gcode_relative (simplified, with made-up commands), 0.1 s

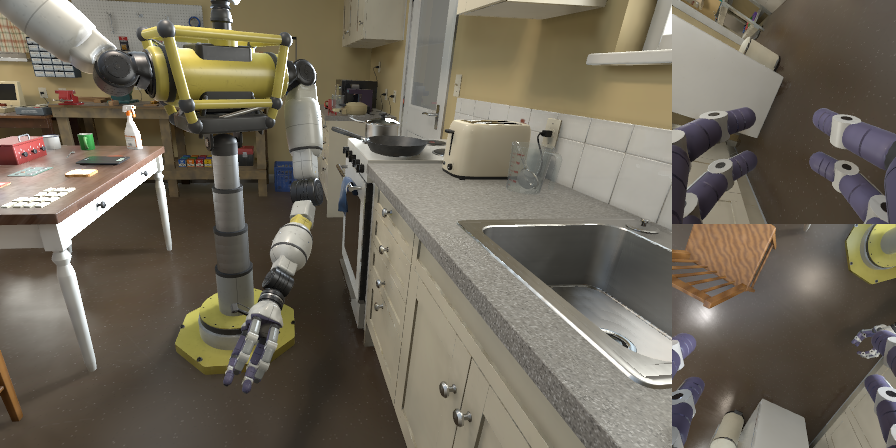R 385 -813 1337, 0 0 -100, 0 100 0, 202, tips 29 -117 235, 29 116 235, -29 116 235, -29 -116 235. L 729 -280 449, 63 -70 -34, -57 -12 -81, 66, tips 29 46 234, 29 -46 234, -29 -46 235, -29 46 234. Camera 1513 -587 1246, -73 57 -38, 61 79 3

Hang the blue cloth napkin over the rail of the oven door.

T1 G91 G1 X0.2 Y0.1 Z0.0
T2 G91 G1 X-4.2 Y17.7 Z-6.9 A1.9 B-3.1 C1.2 S66.1
